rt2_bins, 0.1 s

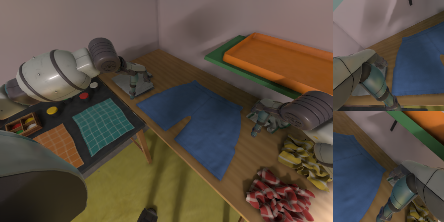R 664 -200 147, 0 0 -100, 100 0 0, 119, tips 21 -14 152, 30 130 154, 6 130 155. L 584 371 198, 0 0 -100, -100 0 0, 119, tips 21 13 152, 30 -130 154, 6 -130 154. Base. Head 26 52. Camera 193 30 631, 56 27 -78, 43 -90 0

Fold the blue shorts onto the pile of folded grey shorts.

0 128 128 128 128 128 128 0 128 128 128 128 128 128 128 128 128 128 128 128 128 128 128 0 128 128 128 128 128 128 128 128 128 132 138 121 128 128
